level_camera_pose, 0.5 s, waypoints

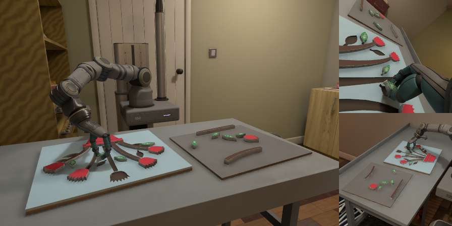R -220 283 615, 0 100 0, 93 0 -36, 15, tips 13 26 104, 18 52 105, 3 53 106. Base. Camera 329, 0 24 97, 100 2 0
R445571404500600500593500464015t500500500i500500500m500500500 B500500500

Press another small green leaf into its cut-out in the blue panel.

R444572404500600500593500464012t500502499i500499500
